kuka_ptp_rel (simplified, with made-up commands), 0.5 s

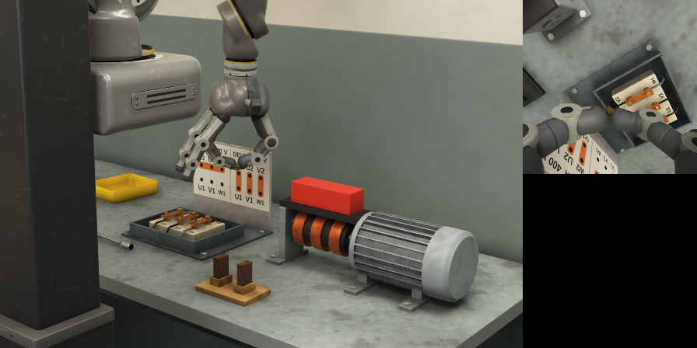R joints 8 44 29 121 -52 27 -98, 488 145 163, 1 6 -100, -83 56 3, 2, tips 0 -15 158, 30 100 173, 0 11 161, -30 100 174. Torso joints 941. Base. Camera -714 -910 573, 74 62 -26, 64 -77 1

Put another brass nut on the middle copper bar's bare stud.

PTP_REL {A1 -18.95, A2 6.21, A3 -8.12, A4 -2.62, A5 -2.92, A6 -7.79, A7 19.02}
GRIP(0.5)
